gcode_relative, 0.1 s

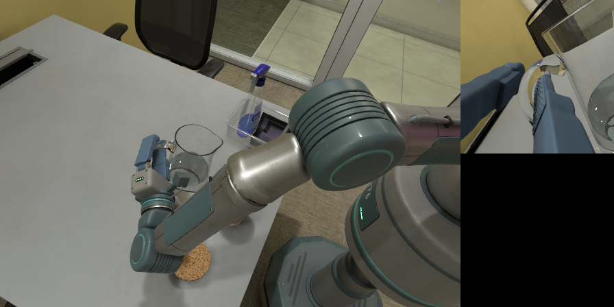R 689 151 188, 52 -86 0, -44 -26 -86, 17. Camera 433 509 726, 14 -61 -78, -91 -38 13

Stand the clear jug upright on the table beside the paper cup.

G91 G1 X5.0 Y3.1 Z-3.8 A-1.0 B1.5 C0.0 S0.0
